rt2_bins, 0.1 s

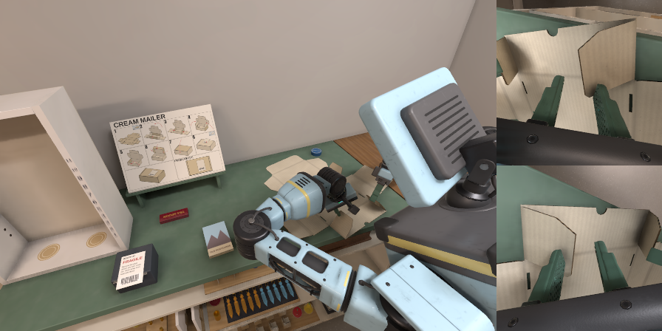R 413 -145 74, -5 45 -89, -39 81 43, 36. L 425 0 73, 1 -46 -89, 32 84 -43, 36. Base. Camera 8 561 753, 74 -34 -58, -47 -88 -8

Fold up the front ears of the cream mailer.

0 128 128 127 124 123 140 171 132 128 127 133 124 117 172 128 128 128
